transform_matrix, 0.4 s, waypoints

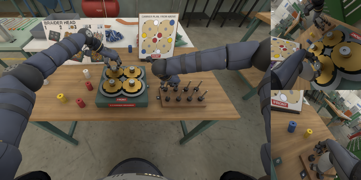R 548 -182 69, 0 0 -100, 53 -85 0, 44, tips 15 17 124, 24 76 126, 7 77 125, -10 41 66, -22 40 59. L 659 132 111, 1 -1 -100, -9 100 -2, 22, tips 16 -28 124, 25 -66 126, 5 -63 125, -10 -43 56, -22 -42 51. Base. Head 0 52. Camera 126 0 567, 62 0 -79, 0 -100 0
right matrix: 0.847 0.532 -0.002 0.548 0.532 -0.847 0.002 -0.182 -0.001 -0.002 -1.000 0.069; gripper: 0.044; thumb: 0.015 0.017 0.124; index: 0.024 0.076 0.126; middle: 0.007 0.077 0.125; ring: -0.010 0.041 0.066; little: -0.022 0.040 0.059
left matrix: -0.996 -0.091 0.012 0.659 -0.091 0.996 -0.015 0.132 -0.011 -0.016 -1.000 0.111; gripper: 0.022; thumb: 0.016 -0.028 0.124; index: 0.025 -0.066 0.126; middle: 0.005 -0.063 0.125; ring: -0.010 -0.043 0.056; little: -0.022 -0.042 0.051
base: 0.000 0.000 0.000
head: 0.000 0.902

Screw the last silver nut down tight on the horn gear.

right matrix: 0.849 0.529 0.000 0.547 0.529 -0.849 0.002 -0.181 0.001 -0.002 -1.000 0.070; gripper: 0.045; thumb: 0.014 0.017 0.125; little: -0.022 0.040 0.060
left matrix: -0.996 -0.089 0.000 0.657 -0.089 0.996 -0.008 0.133 0.001 -0.008 -1.000 0.110; gripper: 0.039; thumb: 0.016 -0.019 0.124; index: 0.024 -0.077 0.125; middle: 0.006 -0.076 0.125; ring: -0.010 -0.041 0.059; little: -0.021 -0.040 0.054
